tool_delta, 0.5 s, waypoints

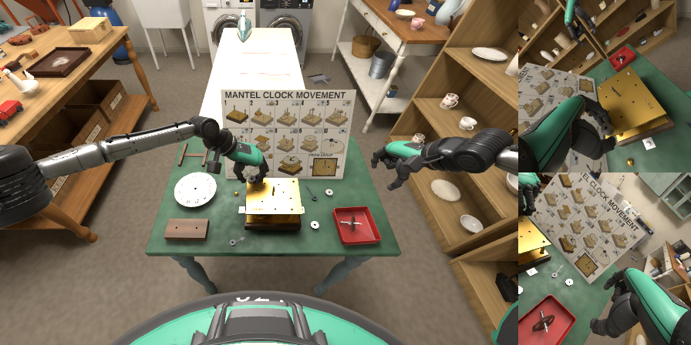R 330 454 352, -1 100 1, -26 -1 97, 39, tips 15 9 124, 15 84 125, 6 43 74, -10 41 66, -21 39 60. L -24 520 388, -1 100 0, -99 -1 -14, 27, tips 16 -25 124, 23 -67 126, 6 -67 125, -10 -42 56, -22 -41 52. Base. Head 0 52. Camera 1489, 0 78 62, 100 0 0

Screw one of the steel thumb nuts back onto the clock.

R499500501500500500499t500500500m500500500r500500500l500500500 L501497500500501395504t499501500i500496499m500498500r500501506l501501507 B500500500 E500500
